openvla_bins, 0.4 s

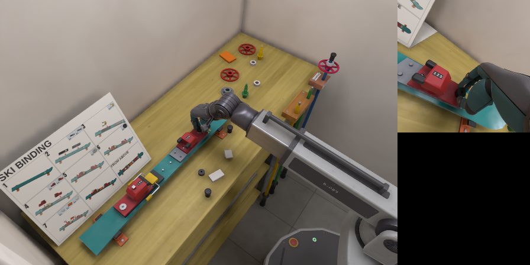R 4 -18 1207, 0 62 79, -68 -58 45, 15, tips 12 31 121, 24 60 122, 7 61 123, -8 29 72, -16 30 62. Base. Camera 1019, 0 -61 -79

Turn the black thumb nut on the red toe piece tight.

128 128 128 127 188 205 0 129 128 128 128 128 128 128 128 128 128 127 125 128 128 127 128 128 128
